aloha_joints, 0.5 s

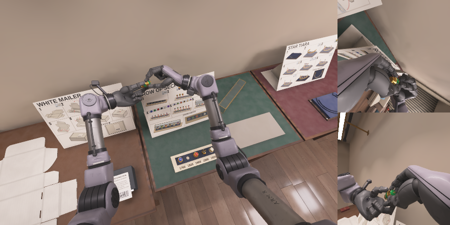R joints 33 5 83 84 -61 -22, 656 -69 383, 10 91 -40, 73 20 65, 12, tips 15 33 124, 22 60 125, 5 60 124, -12 44 55, -28 40 51. L joints 40 -9 69 66 -77 88, 660 -45 374, -1 -92 39, -44 35 83, 18, tips 15 -30 124, 22 -62 125, 5 -65 125, -12 -43 56, -28 -40 51. Torso joints 581. Base. Head -17 60. Camera 223 -20 877, 47 -15 -87, -30 -96 0
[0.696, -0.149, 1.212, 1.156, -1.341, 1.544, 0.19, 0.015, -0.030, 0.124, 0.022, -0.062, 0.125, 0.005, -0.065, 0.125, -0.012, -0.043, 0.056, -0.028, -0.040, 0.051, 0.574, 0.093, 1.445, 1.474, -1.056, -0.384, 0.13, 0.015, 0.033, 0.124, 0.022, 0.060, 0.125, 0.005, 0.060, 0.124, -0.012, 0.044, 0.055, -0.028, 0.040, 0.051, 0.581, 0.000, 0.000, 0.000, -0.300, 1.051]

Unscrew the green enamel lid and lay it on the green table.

[0.618, -0.167, 1.290, 1.164, -1.193, 1.328, 0.26, 0.015, -0.027, 0.124, 0.022, -0.067, 0.125, 0.005, -0.068, 0.125, -0.012, -0.042, 0.059, -0.028, -0.039, 0.053, 0.527, 0.017, 1.599, 1.093, -1.067, 0.119, 0.00, 0.016, 0.042, 0.121, 0.022, 0.055, 0.123, 0.005, 0.058, 0.124, -0.012, 0.044, 0.055, -0.027, 0.040, 0.051, 0.581, 0.000, 0.000, 0.000, -0.300, 1.051]
